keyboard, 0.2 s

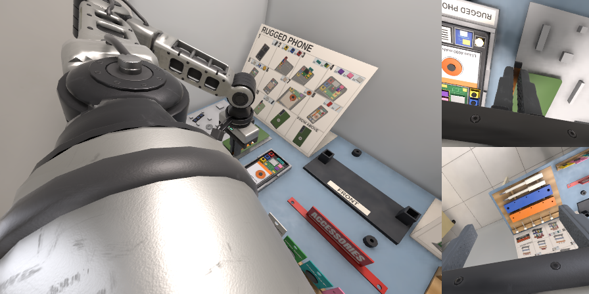R 333 -14 -256, 0 100 0, -40 0 92, 110. L 45 446 373, -1 100 1, -59 -1 81, 8. Base. Head 66 49. Camera 507, 0 76 65, 100 0 0

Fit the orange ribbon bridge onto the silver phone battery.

L> d22 f8 s34
